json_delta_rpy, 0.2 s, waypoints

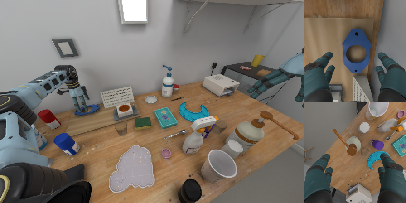R 549 -244 312, 0 0 -100, 0 100 0, 112, tips 18 -66 131, 19 66 131, -19 66 131, -19 -66 131. L 424 644 79, 0 0 -100, 70 71 0, 104, tips 18 60 131, 19 -60 131, -19 -60 131, -19 60 131. Base. Head 23 39. Camera 132 35 513, 71 30 -63, 39 -92 0

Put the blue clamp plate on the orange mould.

{"right": {"position": {"x": -0.1, "y": 0.1, "z": 0.1}, "rotation": {"roll": 0.0, "pitch": -0.1, "yaw": 0.0}, "thumb": {"thumb_x": -0.2, "thumb_y": -0.6, "thumb_z": -0.3}}, "left": {"position": {"x": 0.1, "y": 0.6, "z": -4.2}, "thumb": {"thumb_x": 0.0, "thumb_y": 0.2, "thumb_z": 0.0}, "index": {"index_x": 0.0, "index_y": -0.3, "index_z": -0.1}, "middle": {"middle_x": 0.0, "middle_y": 0.2, "middle_z": -0.5}, "ring": {"ring_x": 0.0, "ring_y": 0.3, "ring_z": -0.1}}, "base": {"forward": 0.0, "left": 0.1, "turn_left": 0.0}, "head": {"pan": -0.1, "tilt": 0.0}}
